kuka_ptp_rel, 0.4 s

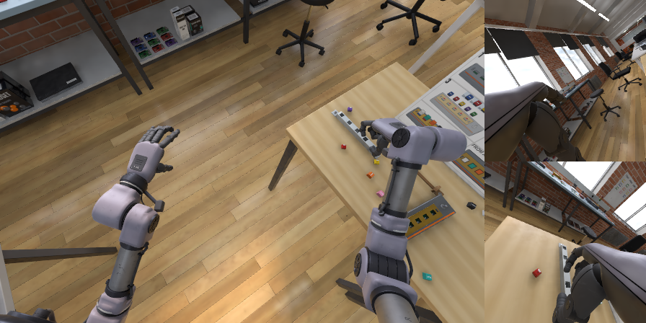R joints 27 15 93 27 -85 -16, 600 -330 60, 0 0 -100, 94 33 0, 23, tips 16 20 108, 23 73 110, 5 44 74, -11 40 66, -27 38 60. L joints -25 11 138 7 -36 6, 428 272 108, 63 -10 -77, -77 5 -63, 96, tips 15 12 123, 26 -105 124, 5 -106 125, -16 -106 122, -40 -102 103. Torso joints 455. Base. Camera 215 12 683, 36 7 -93, 20 -98 0

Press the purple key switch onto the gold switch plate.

R: PTP_REL {A1 -0.08, A2 0.16, A3 0.09, A4 0.12, A5 -0.03, A6 0.02}
R: GRIP(23.4)
L: PTP_REL {A1 -0.06, A2 -0.36, A3 0.09, A4 0.12, A5 -0.09, A6 -0.40}
SET_base({forward 36.8, left 35.9, turn_left 0.00})
